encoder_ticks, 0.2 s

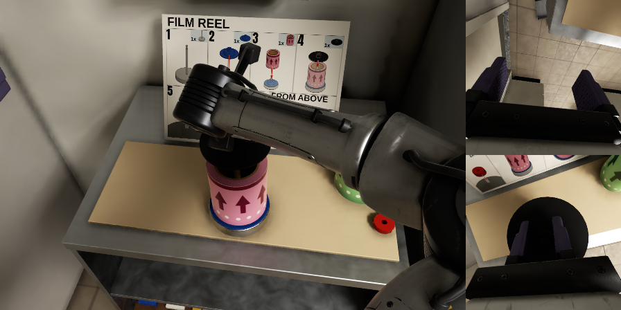R joints 116 43 -116 107 71 -66 -102, 602 -225 1150, 57 -8 -82, -14 -99 0, 27. L joints 118 35 -100 91 113 -96 56, 536 172 1257, 0 0 -100, 0 -100 0, 94. Torso joints 380. Base. Camera 148 -312 1607, 64 14 -75, 15 -99 -5
3368,2534,726,3269,2852,1298,885,27,3385,2444,915,3086,3329,956,2683,94,380,0,0,2048

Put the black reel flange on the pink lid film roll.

3361,2534,724,3270,2844,1301,890,0,3385,2444,915,3085,3329,956,2683,94,380,0,0,2048
